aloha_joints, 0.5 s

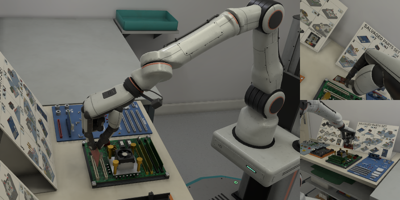R joints 5 15 98 -35 32 30, 739 -83 112, 11 -4 -99, 91 -39 11, 0, tips 20 59 175, 23 75 177, 9 64 90, -14 60 79, -31 59 73. Torso joints 357. Base. Camera 1209 690 791, -56 -66 -49, -80 60 11
[0.080, 0.258, 1.709, -0.618, 0.562, 0.530, 0.00, 0.020, 0.059, 0.175, 0.023, 0.075, 0.177, 0.009, 0.064, 0.090, -0.014, 0.060, 0.079, -0.031, 0.059, 0.073, 0.357, 0.000, 0.000, 0.000]

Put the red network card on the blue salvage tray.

[0.192, 0.287, 1.615, -0.524, 0.633, 0.322, 0.00, 0.026, 0.076, 0.170, 0.027, 0.057, 0.171, 0.009, 0.064, 0.089, -0.014, 0.061, 0.079, -0.030, 0.058, 0.073, 0.356, 0.000, 0.000, 0.000]
